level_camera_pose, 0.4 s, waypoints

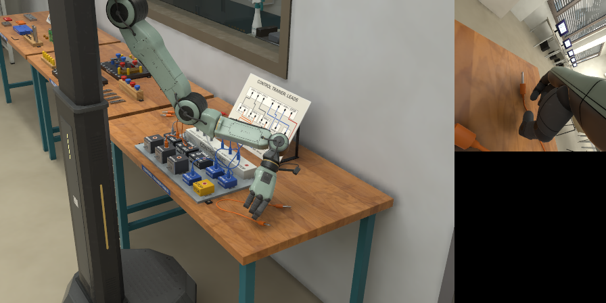R 100 1058 1657, -38 92 -2, -15 -8 -98, 16, tips 22 31 128, 23 79 131, 8 53 89, -13 49 80. Base. Camera 1078, 0 44 90, 100 -1 0
R525765664462592498485492402016t500500500i500500500m500500500r500500500 B500500500

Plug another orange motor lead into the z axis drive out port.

R525759664462592498485492402013t500502500i500500499m500499500
